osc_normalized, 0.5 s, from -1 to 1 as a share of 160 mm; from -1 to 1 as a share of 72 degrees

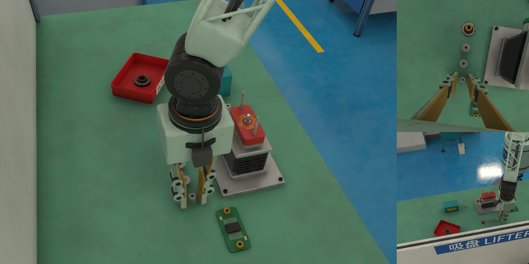R 512 569 26, 0 0 -100, -25 -97 0, 30. Base. Camera 102 818 732, 58 -36 -73, -50 -87 3

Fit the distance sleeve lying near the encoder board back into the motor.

[0.002, 0.002, -0.007, 0.000, 0.000, 0.000, 0.88, 0.000, 0.000, 0.000]
